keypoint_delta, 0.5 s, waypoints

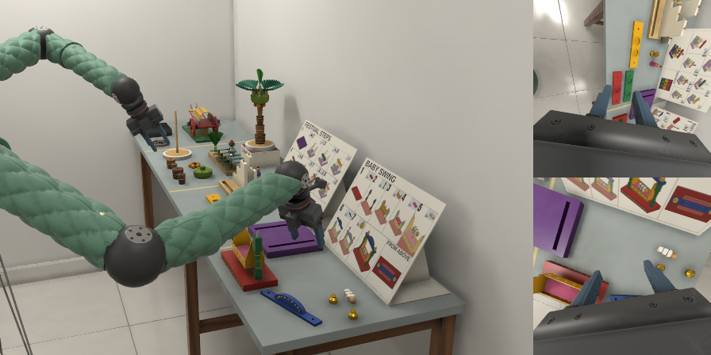R 108 720 1547, 23 93 30, 79 0 -62, 73. L -349 594 2007, 45 88 16, 87 -47 15, 38. Base. Camera 867, 0 33 94, 100 0 0

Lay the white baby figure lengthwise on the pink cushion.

R558572457594490495509488434 L500500500
